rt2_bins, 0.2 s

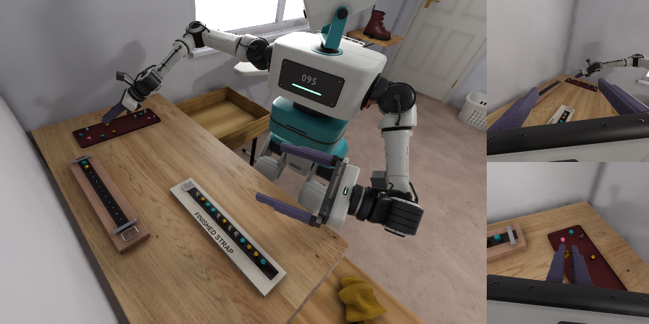R 489 -662 96, 56 -54 -63, -70 -71 0, 13. L 489 99 303, 16 -98 -7, -93 -17 33, 128. Base. Camera 862 252 692, -62 -39 -68, -60 80 8

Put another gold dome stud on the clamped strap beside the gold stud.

0 159 156 132 128 128 145 255 128 128 128 128 128 128 0 128 128 128
